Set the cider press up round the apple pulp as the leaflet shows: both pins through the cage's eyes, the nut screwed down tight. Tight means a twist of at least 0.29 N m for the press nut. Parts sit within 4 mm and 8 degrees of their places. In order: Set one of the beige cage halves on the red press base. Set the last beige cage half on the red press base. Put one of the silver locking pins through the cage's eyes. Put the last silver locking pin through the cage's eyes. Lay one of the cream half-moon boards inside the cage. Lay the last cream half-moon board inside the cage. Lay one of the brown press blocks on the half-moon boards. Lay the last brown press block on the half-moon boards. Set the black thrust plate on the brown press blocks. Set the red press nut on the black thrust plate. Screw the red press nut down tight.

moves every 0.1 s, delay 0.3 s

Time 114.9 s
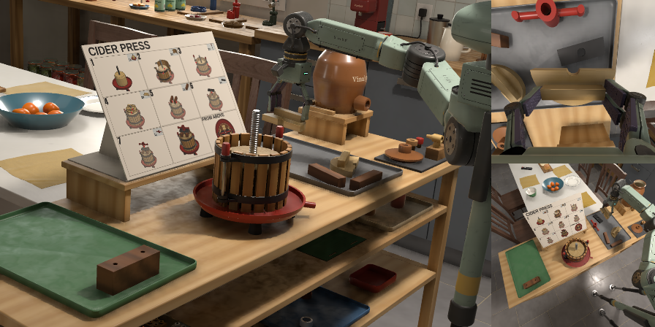C518 R543633774499600501430499572099e621585729

R489477439498519500500
R490478441499519500500
R489477439499519500500e494488494
R489477438499519500500e490489494
R489477439499520500500e485493496
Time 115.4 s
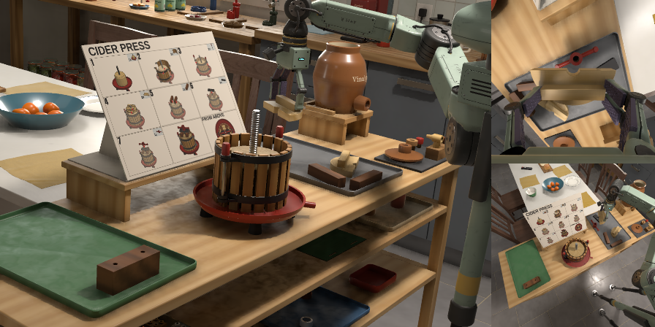C518 R538619743499600501459499591099e626574726

R489476439499520500500e482491494
R489478441499519500500e478494494
R489478441499518500500e476491491
R489477439498519500500e472492490
R489476439499519500500e469491488
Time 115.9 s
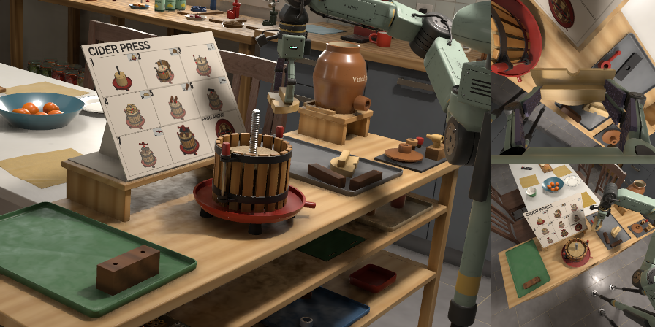C518 R534606710500600501495499600099e621567722

R490478440499518500500e466493486
R489479440499519500500e463494484
R489487442500519500500e464495482
R490499443500518501500e464502484
R492518452499515501500e471508490
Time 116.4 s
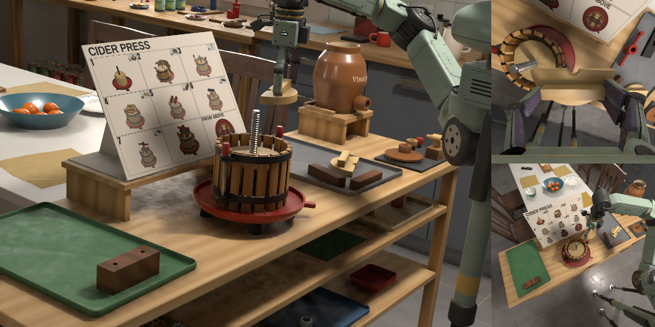C518 R529594677500600500530500595099e605562715

R494533466499511500500e482509496
R496541480499507500500
R498539491
R500528498
R500516501
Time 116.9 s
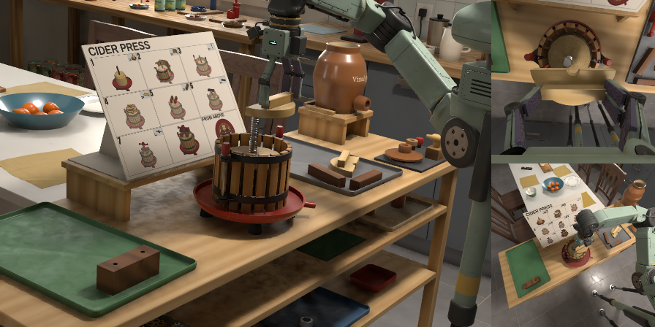C518 R525598650500600501557499582099e589563708

R500507500
R500503500
hold
hold
hold
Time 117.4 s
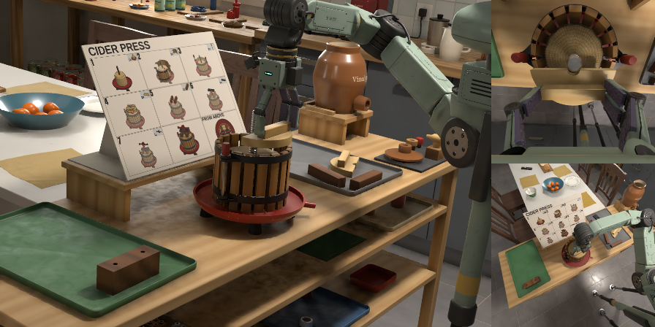C518 R524611647500600500559500581099e587567710

R498500503
R495501505
R494502506500501500500
R494503505
R497505503
R499508500
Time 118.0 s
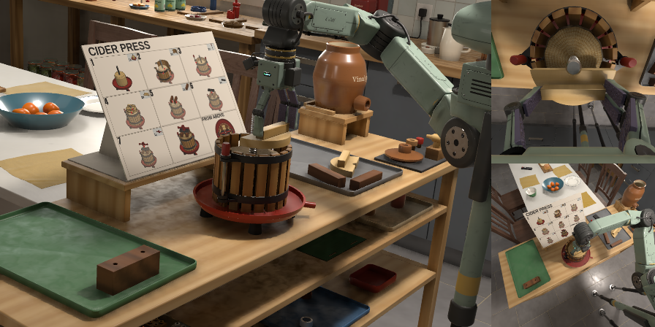C518 R523612648500600500559500581099e587568710

R500512500
R500514500
R500514500
R500513500
R500507500
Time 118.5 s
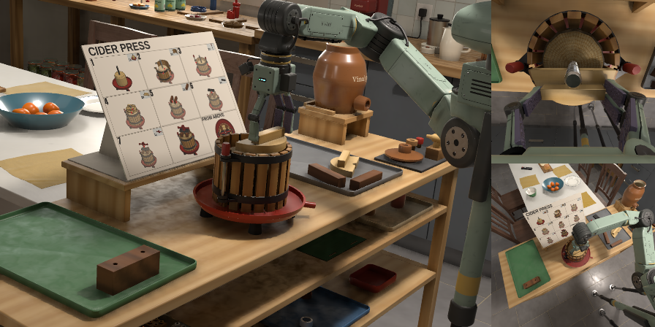C518 R522616649500600500559500580099e587569711

hold
hold
R500500500500500500517
hold
hold
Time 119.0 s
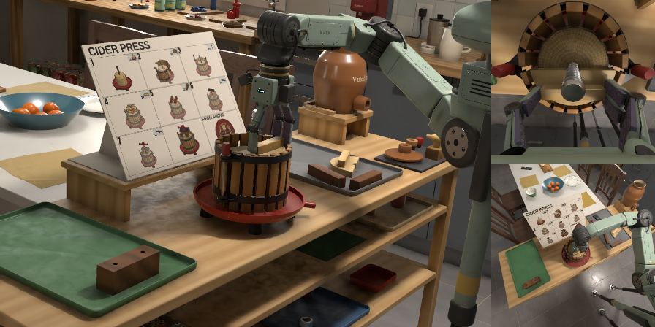C518 R522621650500600500559500580099e587571712

hold
hold
hold
R500497500
R500490500
